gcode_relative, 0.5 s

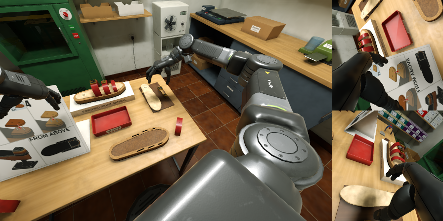R 516 -355 143, 3 21 -98, 51 84 19, 81, tips 15 -1 125, 24 95 125, 6 95 125, -10 40 66, -22 39 59. L 505 118 256, 30 49 -82, -22 87 44, 96, tips 15 12 123, 24 -106 124, 7 -106 125, -10 -40 66, -22 -39 60. Base. Head -38 48. Camera 77 -50 551, 49 -41 -77, -61 -79 3

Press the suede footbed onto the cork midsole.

T1 G91 G1 X38.3 Y26.5 Z-79.0 A-8.7 B0.2 C17.8 S81.5
T2 G91 G1 X11.0 Y56.1 Z40.9 A-11.0 B-7.6 C29.9 S95.5
